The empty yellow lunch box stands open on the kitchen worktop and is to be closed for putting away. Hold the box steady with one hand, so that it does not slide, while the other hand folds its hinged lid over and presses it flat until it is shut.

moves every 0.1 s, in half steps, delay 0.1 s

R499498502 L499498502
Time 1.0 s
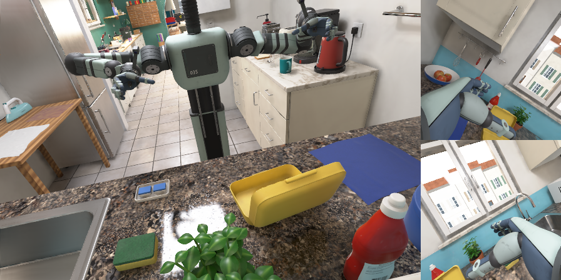C532 R439543404576512436437485423081t513490603i518589604m503590605r489590602e357535486 L569530431428509432432505573081t513510603i518411604m503411605r489410602e602563540

R506506497502500501500 L493502492501500494500
R517518489504498505500 L482506474501502485500
R529530479509498509500 L473512453503502477500
R540540472510498510500 L465516438505502469500
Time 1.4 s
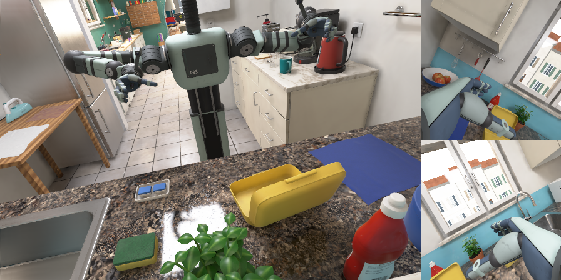C532 R442546401576516437439486422081t513490603i518589604m503590605r489590602e360530482 L565532426428517433433510574081t513510603i518411604m503411605r489410602e603557536

R545546467512496511500 L462518432506504464500
R544546469512496511500 L461518429504504463500
R545546472512496511500 L461518429504502463500
R545546472512496511500 L460518431507502463500
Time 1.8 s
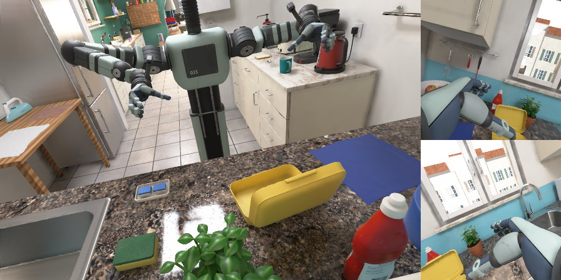C532 R452557394576528441442488420081t513490603i518589604m503590605r489590602e371521469 L558537410434538435440524576081t513510603i518411604m503411605r489410602e604539523

R545548472513496514500 L460520431507502463500
R543548471513498514500 L463520430504502463500
R543548471512498511500 L464522428504504463500
R543548471512496511500 L467524427507504463500
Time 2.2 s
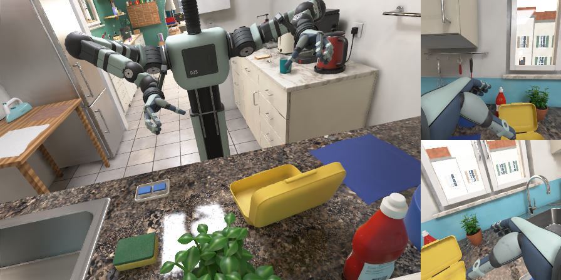C532 R462567387574540446444490417081t513490603i518589604m503590605r489590602e385517458 L550542395446557439450536579081t513510603i518411604m503411605r489410602e598524506

R542550473512496511500 L468524428506502464500
R541550475511496513500 L467524430504502463500
R541552475511496513500 L470526429504502463500
R541552475512496511500 L473528428507502463500
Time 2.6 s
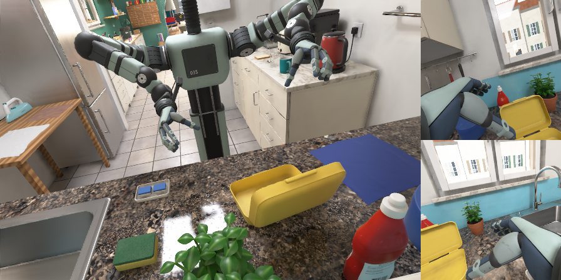C532 R471579381571551452448493415081t513490603i518589604m503590605r489590602e398518450 L544549379462572442462545581081t513510603i518411604m503411605r489410602e586515489

R540552476512498511500 L476532428506504464500e432494420
R538554475511498513500 L477534429504504463500e430504423
R540556476511496513500 L483536427505502462500e425512425
R538556480512496511500 L488536430504502463500e420516429
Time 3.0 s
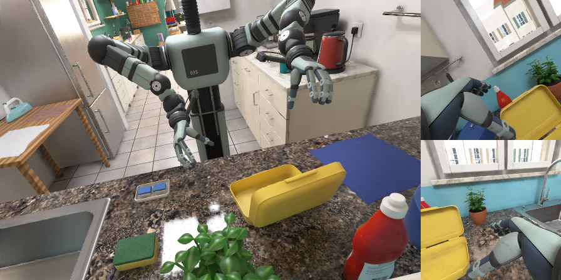C532 R479591375567561458450496413081t513490603i518589604m503590605r489590602e410523444 L540557363482583447477549584081t513510603i518411604m503411605r489410602e572515474

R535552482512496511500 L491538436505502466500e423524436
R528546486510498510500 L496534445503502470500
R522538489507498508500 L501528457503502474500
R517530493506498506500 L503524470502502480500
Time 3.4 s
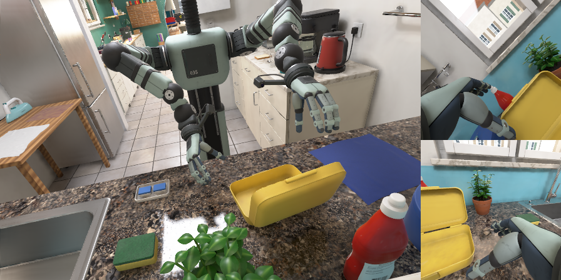C532 R486602372564569465452499412081t513490603i518589604m503590605r489590602e420529441 L540565350500586450490550586081t513510603i518411604m503411605r489410602e558519463

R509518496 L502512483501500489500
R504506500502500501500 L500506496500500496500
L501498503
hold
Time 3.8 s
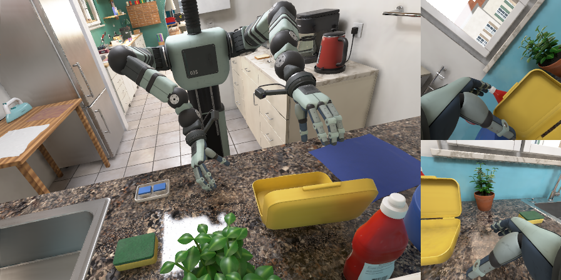C532 R487605371563570467453501412081t513490603i518589604m503590605r489590602e422530440 L540567347504587450493550586081t513510603i518411604m503411605r489410602e555521461

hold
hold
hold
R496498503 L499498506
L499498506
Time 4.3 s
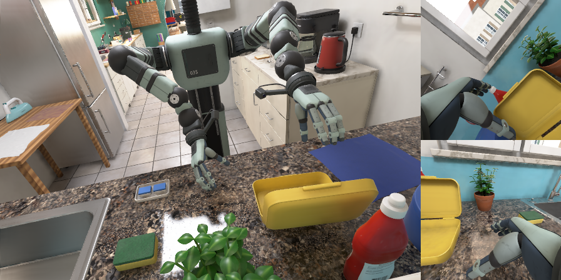C532 R487605371563570467453501412081t513490603i518589604m503590605r489590602e422530440 L540567347504587450493550586081t513510603i518411604m503411605r489410602e555521461

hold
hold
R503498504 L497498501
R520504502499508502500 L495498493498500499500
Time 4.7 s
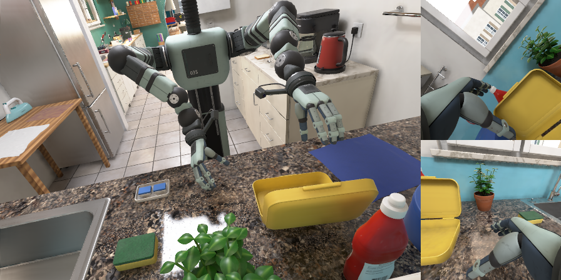C532 R487604371563570467453500412081t513490603i518589604m503590605r489590602e422530440 L540567348504587450493550586081t513510603i518411604m503411605r489410602e555521461

R541512500499516502500 L493500483496502498500
R564520496500522500500 L493504471494504499500
R577526492500526500500 L491508466491504500500
R581532489499528502500 L490516465489504499500
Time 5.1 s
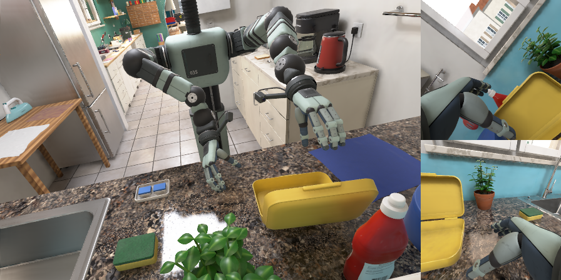C532 R498608369557571458440500420081t513490603i518589604m503590605r489590602e439538440 L539568341503584447495554584081t513510603i518411604m503411605r489410602e550527457

R576534489499526502500 L488524468489504499500
R560532489500516500500 L490532476489504499500
R539526487t500502501i500498501m500498500r500498500 L491536484489504499500
R522518489t500505501i500495501m500495500r500495500 L491540491491502500500
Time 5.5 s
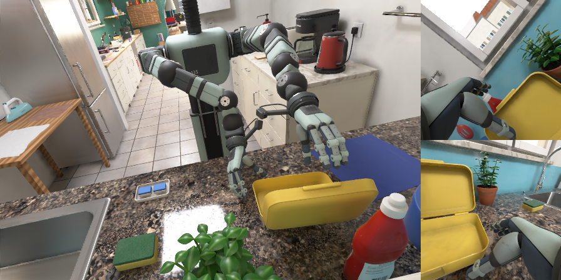C532 R512616366551571452431500428081t513490603i518589604m503589605r489590602e459551447 L537574335502580441498559580081t513510603i518411604m503411605r489410602e545537454

R513512493498500499500t500504501 L491542495
R504506497t500504501i500495500m500495500r500495500 L496534500
R499502502t500506500i500495500m500495500r500495500 L498528504
Ri500495500m500495500r500495500 L499520506
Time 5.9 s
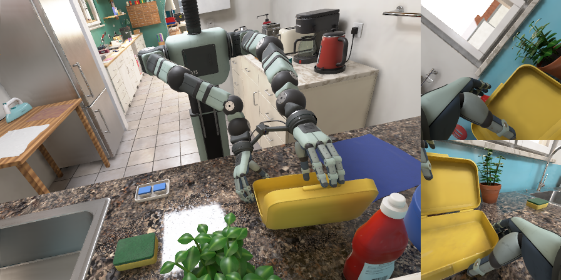C532 R514618364551571451431500428074t513496605i518582605m503583605r490583602e463555449 L537582333502579439498561579081t513510603i518411604m503411605r489410602e542546452

Ri500499500m500495500r500495500 L496514507
Rt500498500i500501500m500495500r500495500
Rt500498500m500495500r500495500
Rm500495500r500495500
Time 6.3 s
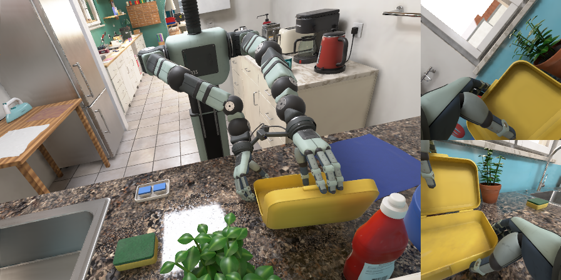C532 R514618364551571451431500428070t512497604i518581605m503577605r490577602e463555449 L536584333502579439498561579081t513510603i518411604m503411605r489410602e541547452

Rm500495500r500495500
Rm500495500r500495500
Rm500495500r500495500
R495496504m500495500r500495500
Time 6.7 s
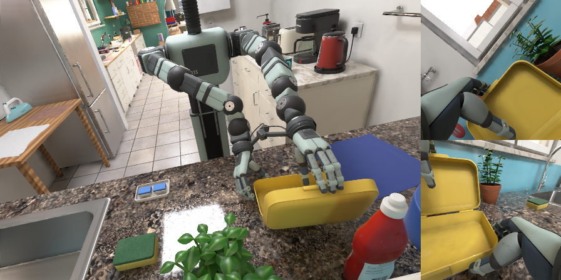C532 R514618364551571451431500428067t513497604i518582605m504571605r490571602e463555449 L536584333502579439498561579081t513510603i518411604m503411605r489410602e541547452

R494496506m500495500r500495500
Rm500495500r500495500
Rm500495500r500495500
Rm500495500r500495500
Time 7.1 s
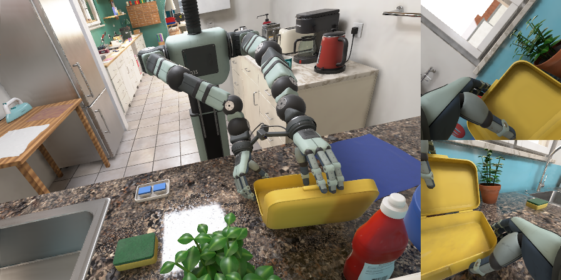C532 R513618364551571451431500428064t513497604i518582605m504566605r490565602e462555449 L536584333502579439498561579081t513510603i518411604m503411605r489410602e541547452

Rt500502500i500498500m500501500r500503500
Rt500503500m500501500r500504500
Ri500498500 L498500508
Rt500502500i500499500r500501500 L498502512
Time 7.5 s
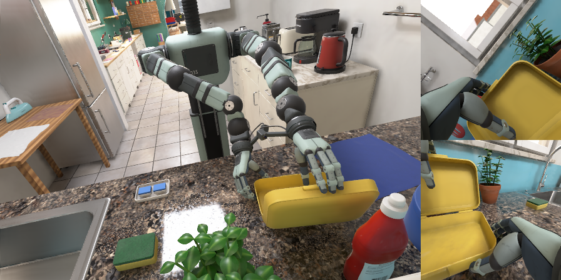C532 R513618365551571451431500428061t513499604i518580605m503565605r490567602e462555449 L536584333502579439498561579081t513510603i518411604m503411605r489410602e541548452

Rt500502500i500498500m500499500r500499500 L498502520503502499500
L500494530504502500500
Rt500502500 L502490542507504499500
Rt500503500i500499500m500498499r500499500 L504486556512510499500i500502501
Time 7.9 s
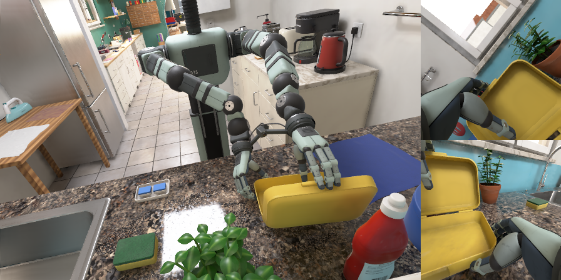C532 R513618365551571451431500428059t512500604i517578605m503565605r490566602e462555449 L537584338501581441499559581081t513510603i518409604m503411605r489410602e548539454

Rr500499500 L507486567515516501500
Ri500499500m500498500r500498500 L507490567515518501500i500503501e560456532
Ri500498500 L507498567512520499500e559470534
R496498503t501502500m500498500 L507504572505524498500
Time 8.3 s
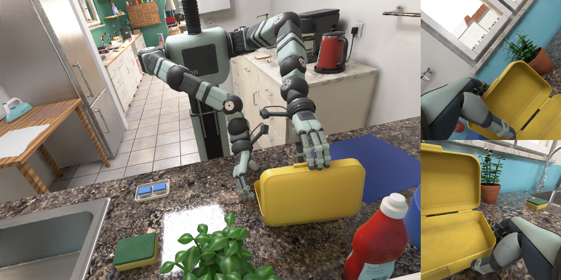C532 R513618365551571451431500428056t512501604i517577605m503564605r490565602e462555449 L538582351494586449510551585081t513510603i518412605m503411605r489410602e562528462

Rr500499500 L508512577503526499500i500499500
Rt500503500i500499500m500498500r500498500 L508520577502530501500
Ri500499500m500498500 L508532568502532501500
Ri500498500m500497500 L508554552500528500500
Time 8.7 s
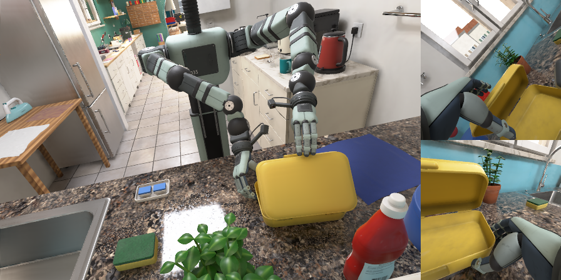C532 R513618365551571451431500428053t512503604i517575605m503562605r490563602e462555449 L540587367484586452528550582081t513510603i518411604m503410605r489410602e575526470

Rt500502500r500499500 L507572538500522500500
Rt500503500i500498500r500498500 L504580527502516501500
Rm500498500 L502572522502510501500
Ri500498500m500498500 L499558518500508500500
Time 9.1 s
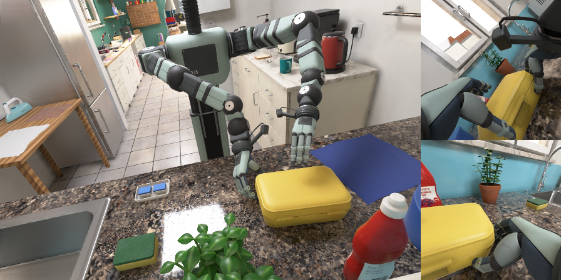C532 R513618364551571451431500428050t512505604i517573605m503560605r490561602e462555449 L542603373478587455538550578081t513510603i518411604m503410605r489410602e578535470

Rt500503500m500497500r500498500 L500542513
L498534508
Ri500499500 L498524504
Rt501502500i500498500m500497499r500499500 L496520503500502500500
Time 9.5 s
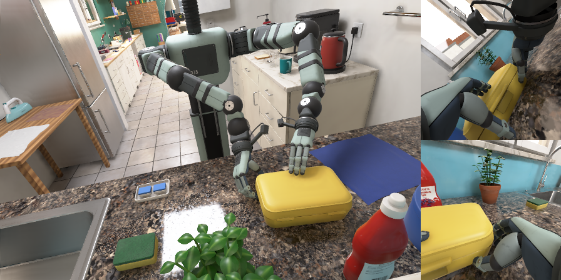C532 R513617365551571451431500428046t512507604i517572605m503559606r490560602e462555448 L542610374477586454539551577081t513510603i518410604m503409605r489410602e578540469

L498520504
Lm500503501
Rm500498500 L497516501
Li500503501m500505502
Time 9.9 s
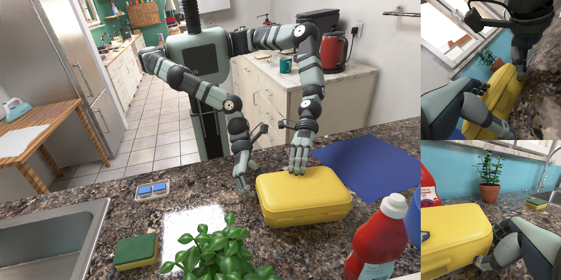C532 R513617365551571451431499428044t513508604i517570605m503558605r490559602e462555449 L542610374476585453539553575081t513510603i518408603m503407604r489409602e578542469

Li500504502m501506502
Rt500500501i500501500m500501500r500502500 L498506504
Rt500493501i500508501m500512501r499512502 L498490504i500504502m501507502r500501500e503490504
R494494506t500485500i500514500m500523501r500524501 L500466504i500505502e507476508
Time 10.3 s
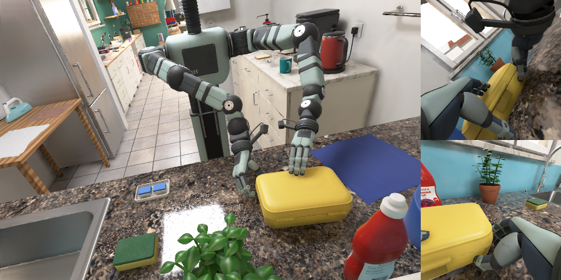C532 R513618365551571451431500428047t513506605i517572605m503560606r490562603e462555449 L542610374477586454539552576081t513510603i518410604m503409605r489410602e578541469

R482478516t500483499i500515500m500528500r500527500 L506438510m500506501e513458518
R468458530i500510499m500522499 L512416516i500499500m500501500
R454442543i500506499r500510498 L518414521m500497499
R449436548 L522420523i500497499m500496499
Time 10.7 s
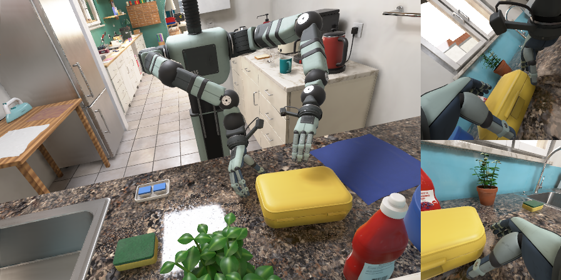C532 R508610370551571451431499428081t513490603i517588605m503589606r490588603e453544444 L545595377477586455540550577081t513510603i517413605m504413606r489410602e582530475

R452438542 L528434524
R462448536 L527448521
R471460528 L524462520
R479476518 L513474514
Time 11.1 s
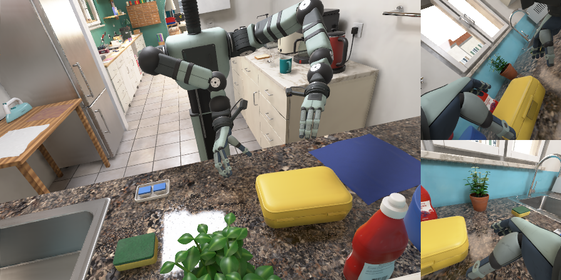C532 R500599377551571451431499428081t513490603i517589604m503590606r489590602e443534442 L551584381477586455540550577081t513511603i518411604m504411605r489410602e586523483

R488488509 L505490507
L499496502500500500500
hold
hold
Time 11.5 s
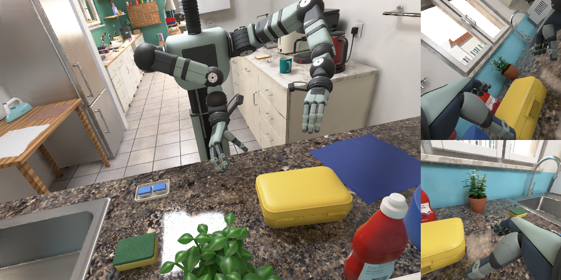C532 R499598378551571451431500428081t513490603i517589604m503590606r489590602e442532442 L552582382477586455540550577081t513511603i518411604m504410605r489410602e586523484

L498498504
hold
R499500502
L496498503
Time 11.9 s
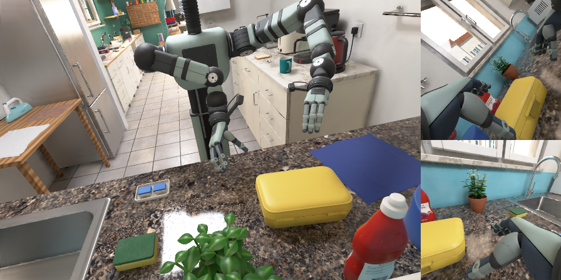C532 R499598378551571451431500428081t513490603i517589604m503590606r489590602e442532442 L552582382477586455540550577081t513511603i518411604m504410605r489410602e586523484

L496498503
hold
hold
hold
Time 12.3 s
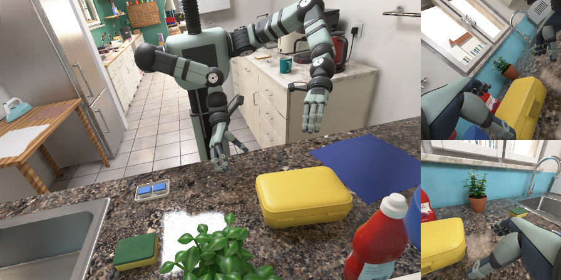C532 R499598378551571451431500428081t513490603i517589604m503590606r489590602e442533442 L552582382477586455540550577081t513511603i518411604m504410605r489410602e586523484

hold
hold
hold
hold
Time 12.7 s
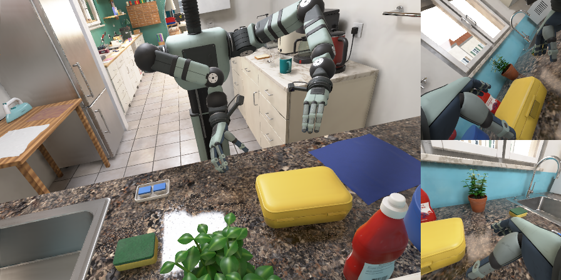C532 R499598378551571451431500428081t513490603i517589604m503590606r489590602e442533442 L552582382477586455540550577081t513511603i518411604m504410605r489410602e586523484

done
